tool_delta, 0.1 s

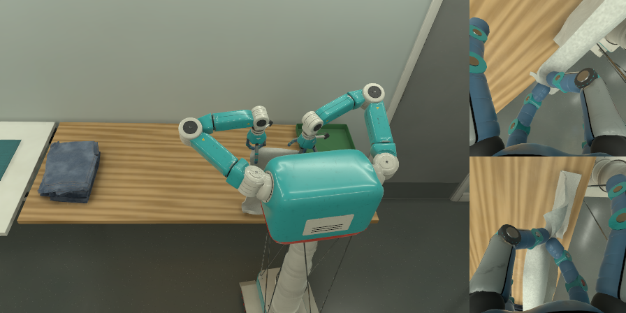R 370 1246 1272, 1 99 15, -58 12 -80, 0, tips 0 -7 120, 75 0 122, 0 6 118, -76 0 122. L 144 1223 1266, -1 99 15, 100 0 3, 0, tips 0 8 120, 75 0 122, 0 -6 119, -75 0 122. Base. Camera 1643, 3 71 70, 100 -4 0

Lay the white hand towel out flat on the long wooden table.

R491489518501500500499t500524480i501500500m500470471r500500500 L515499518500501500500t500476480i500500500m500530470r499500500 B500500500
